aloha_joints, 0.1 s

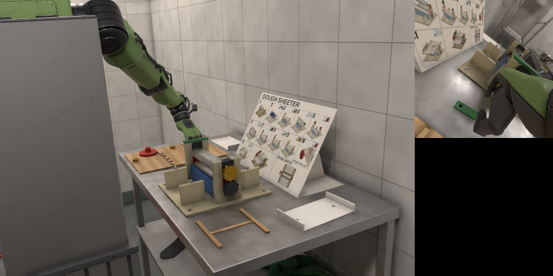R joints 49 32 14 -99 144, 414 -523 61, 0 0 -100, -100 -8 0, 17, tips 17 24 107, 17 70 107, 7 43 74, -10 40 66. Torso joints 866. Base. Camera -866 19 533, 87 -41 -28, -44 -90 -6
[0.860, 0.562, 0.243, -1.730, 2.519, 0.18, 0.017, 0.024, 0.107, 0.017, 0.070, 0.107, 0.007, 0.043, 0.074, -0.010, 0.040, 0.066, 0.866, 0.000, 0.000, 0.000]

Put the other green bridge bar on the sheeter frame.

[0.861, 0.561, 0.236, -1.723, 2.520, 0.18, 0.017, 0.024, 0.106, 0.017, 0.070, 0.107, 0.007, 0.044, 0.073, -0.010, 0.040, 0.065, 0.866, 0.000, 0.000, 0.000]
